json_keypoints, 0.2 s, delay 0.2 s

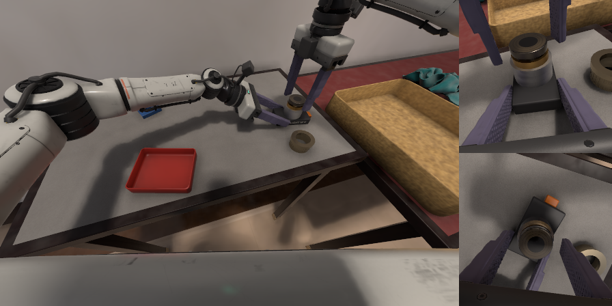R 550 -217 82, -1 0 -100, -92 -39 1, 76. L 548 -185 18, 6 -88 -47, -100 -7 0, 66. Camera 143 -1 362, 59 -1 -81, -2 -100 0
{"right": {"points": [550.7, -216.5, 201.7, 594.2, -198.2, 81.4, 505.8, -235.9, 82.1]}, "left": {"points": [540.9, -79.5, 74.3, 505.3, -188.2, 18.4, 590.6, -182.4, 18.1]}}

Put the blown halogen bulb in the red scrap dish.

{"right": {"points": [549.8, -216.5, 201.8, 575.7, -206.0, 81.8, 524.1, -228.1, 81.8]}, "left": {"points": [540.7, -79.6, 74.7, 511.8, -187.7, 18.3, 583.7, -182.8, 18.1]}}
